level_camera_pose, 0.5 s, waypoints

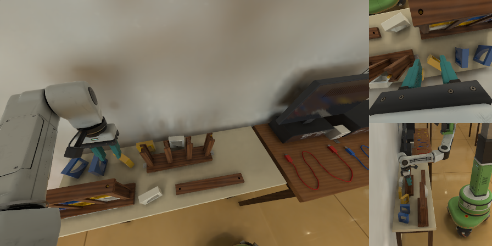R -263 418 173, -2 98 -22, -98 -7 -20, 42. Base. Head -20 53. Camera 626, 0 80 60, 100 0 0
R434604293498598478402493480042 B500500500 E500500

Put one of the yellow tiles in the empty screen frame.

R429620303501600498442499418042
